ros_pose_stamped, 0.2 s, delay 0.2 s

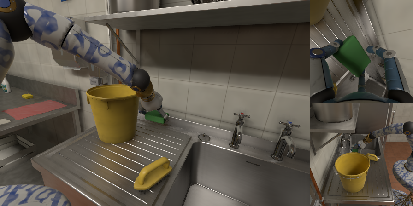R 550 363 1090, 46 54 -70, 89 -32 34, 77, tips 0 -57 147, 20 12 147, -50 31 147. Camera 344 -239 1356, 28 90 -33, 96 -29 3
pose: {position: {x: 0.5495, y: 0.3631, z: 1.0902}, orientation: {x: -0.718, y: -0.580, z: -0.379, w: 0.070}}
gripper: {position: 0.0769}
thumb: {thumb_x: 0.0000, thumb_y: -0.0572, thumb_z: 0.1466}
index: {index_x: 0.0201, index_y: 0.0119, index_z: 0.1466}
middle: {middle_x: -0.0500, middle_y: 0.0307, middle_z: 0.1468}

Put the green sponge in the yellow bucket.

pose: {position: {x: 0.5342, y: 0.3915, z: 1.1818}, orientation: {x: -0.714, y: -0.589, z: -0.372, w: 0.077}}
gripper: {position: 0.0622}
thumb: {thumb_x: 0.0000, thumb_y: -0.0545, thumb_z: 0.1467}
index: {index_x: 0.0201, index_y: 0.0118, index_z: 0.1464}
middle: {middle_x: -0.0472, middle_y: 0.0274, middle_z: 0.1469}
